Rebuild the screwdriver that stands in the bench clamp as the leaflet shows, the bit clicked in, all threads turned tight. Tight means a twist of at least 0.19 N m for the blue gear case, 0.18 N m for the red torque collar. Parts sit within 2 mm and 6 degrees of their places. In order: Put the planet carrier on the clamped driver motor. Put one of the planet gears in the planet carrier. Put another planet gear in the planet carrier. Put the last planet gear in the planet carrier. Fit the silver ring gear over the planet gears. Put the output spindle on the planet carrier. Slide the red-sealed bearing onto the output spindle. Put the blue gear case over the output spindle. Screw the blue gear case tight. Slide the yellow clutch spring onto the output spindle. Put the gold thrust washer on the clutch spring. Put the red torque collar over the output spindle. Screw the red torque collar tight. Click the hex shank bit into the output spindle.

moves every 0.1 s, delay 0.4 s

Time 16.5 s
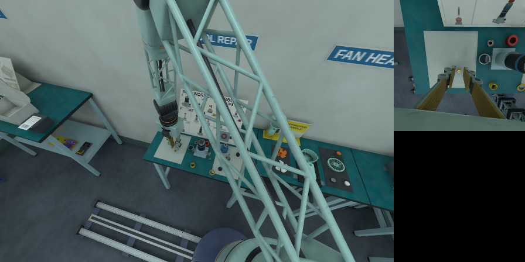C552 R464703378501600500592499460027e483507345

R500507500
R500512500
R500514500
R500510500
R500506500
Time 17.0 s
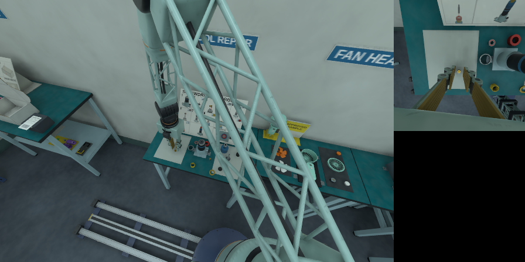C552 R465703378500600500592500460027e484507345

hold
hold
R500500500500500500473
hold
hold
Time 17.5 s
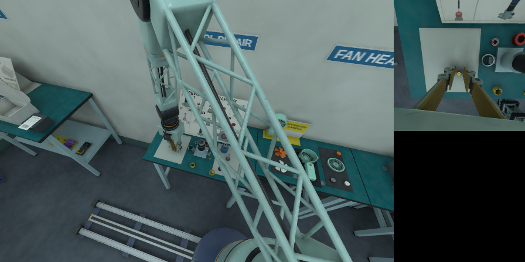C552 R465709378500600500592500460027e482511348

hold
hold
hold
hold
hold
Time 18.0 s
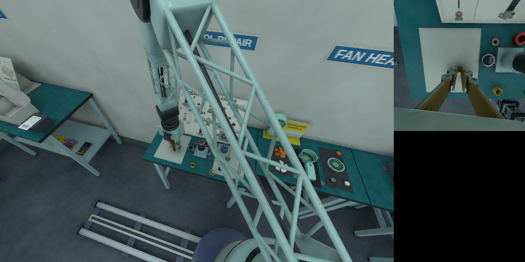C552 R465709378500600500592500460010e482511348

R500496500
R500491500
R504483500
R510477500500499500500
R521472501499498500500
R530468501499497500500
R538466502499497500500
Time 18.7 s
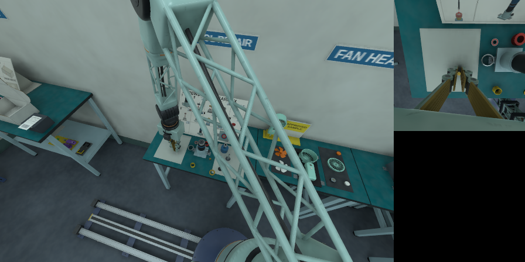C552 R465707378500600500592500460010e483510347

R542464501499497499500
R543464502499497499500
R543465502499497498500
R542465502499497498500
R541468502499497498500
